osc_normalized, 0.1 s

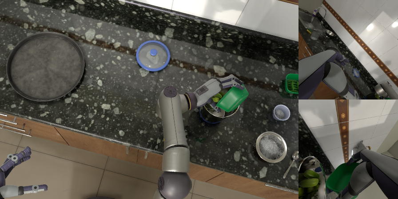R 588 -517 270, -6 -84 -54, 67 -44 60, 105, tips 17 -14 135, 27 96 139, 6 120 137, -17 111 134. L 261 102 434, 50 -82 -28, -81 -56 20, 106, tips 17 12 136, 28 -115 137, 5 -116 138, -18 -116 134. Camera 137 -183 1432, 34 -3 -94, 5 -100 5

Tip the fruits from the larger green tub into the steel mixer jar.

[0.021, 0.022, -0.008, -0.075, 0.084, 0.001, -0.70, 0.000, 0.000, 0.000, 0.000, 0.000, 0.000, 0.000, 0.000, 0.000, 0.000, 0.000, 0.000, 0.000, 0.000, 0.000, 0.000, 0.000, 0.000, -1.00, 0.000, 0.000, 0.000, 0.000, 0.000, 0.000, 0.000, 0.000, 0.000, 0.000, 0.000, 0.000]
